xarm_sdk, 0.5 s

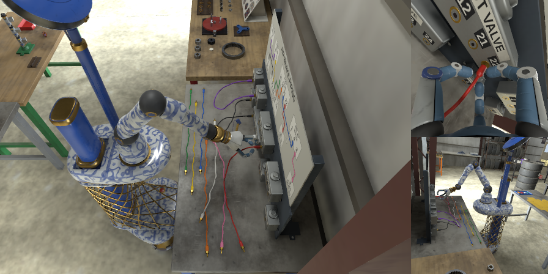R 655 -1 213, 88 1 -48, 25 -86 44, 28, tips 0 -22 132, 19 11 133, -19 11 132. Base. Camera 475 -745 1305, -4 59 -81, 100 3 -3
arm.set_servo_cartesian([654.6, -1.4, 212.7, 137.4, -49.6, 51.2])
arm.set_gripper_position(166)
arm.move_thumb(0.0, -22.0, 132.3)
arm.move_index(18.7, 11.1, 132.8)
arm.move_middle(-19.0, 10.8, 132.4)
base.move(0.0, 0.0, 0.0)

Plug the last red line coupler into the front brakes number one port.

arm.set_servo_cartesian([605.6, -34.8, 246.5, 140.6, -47.2, 48.3])
arm.set_gripper_position(159)
arm.move_thumb(0.0, -21.0, 132.2)
arm.move_index(19.4, 11.5, 132.7)
arm.move_middle(-18.1, 10.9, 132.4)
